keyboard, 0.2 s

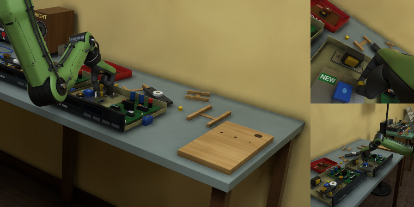R -138 648 1723, 0 100 0, 73 0 69, 2, tips 15 34 124, 16 57 126, 6 45 63, -10 42 56. Base. Camera 682, 3 37 93, 100 -8 0

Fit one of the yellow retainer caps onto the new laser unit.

> x2 thumb -3 -12 4 index -2 11 4
